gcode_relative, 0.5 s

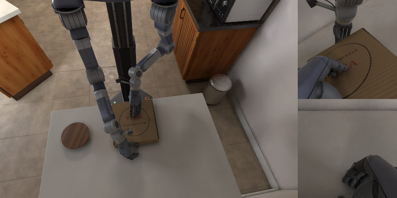R 602 2 832, -4 60 -80, 97 -18 -18, 26, tips 16 27 124, 21 67 125, 4 68 125, -12 68 121, -27 70 110. L 336 -1 882, 9 -17 -98, -100 1 -9, 96, tips 15 9 123, 21 -105 125, 4 -109 125, -13 -106 122, -28 -105 102. Base. Camera 817 10 1829, -49 11 -87, 15 99 3

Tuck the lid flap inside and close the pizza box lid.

T1 G91 G1 X0.0 Y0.0 Z0.0 A0.0 B0.0 C0.0 S28.3
T1 M100 (thumb) -1.4 -0.5 0.9
T2 G91 G1 X-13.4 Y0.3 Z-5.3 A0.0 B7.2 C0.2 S96.0
T2 M100 (thumb) 0.0 4.5 -0.8
